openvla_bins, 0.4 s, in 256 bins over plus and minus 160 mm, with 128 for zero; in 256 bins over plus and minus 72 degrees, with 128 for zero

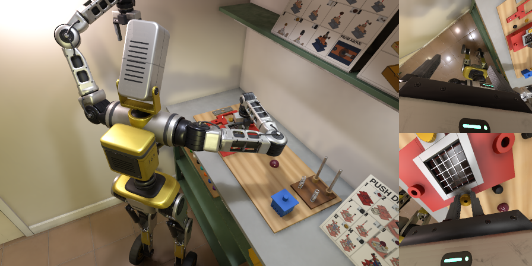R 227 -3 1298, 0 75 66, 98 -13 14, 23. L -306 -419 1106, 0 75 66, 93 24 -27, 110. Base. Camera 987, 0 -75 -66

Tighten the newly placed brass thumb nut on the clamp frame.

128 128 128 128 193 186 0 128 128 128 128 128 128 255 128 128 128
